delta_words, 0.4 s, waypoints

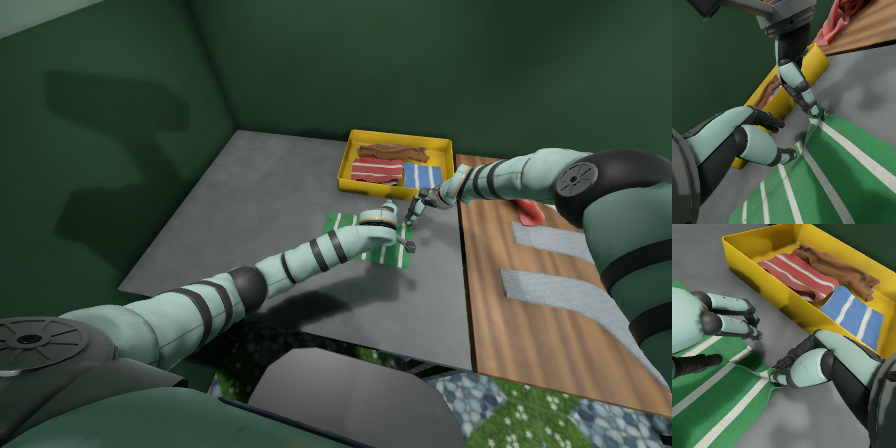R 197 580 423, -39 86 -33, -1 35 94, 0, tips 14 34 105, 18 41 105, 3 42 106. L 129 563 401, 7 98 20, -33 21 -92, 42, tips 11 -34 104, 18 -87 105, 3 -90 105. Base. Head 14 49. Camera 1383, -2 81 58, 100 3 0

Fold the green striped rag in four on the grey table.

R right 0 tipaway 0 open 1t500516493i499490496m501495497 L right 17 down 18 near 3 tipaway 0 close 1t500500500i500500500m500500500 B500500500 E499500
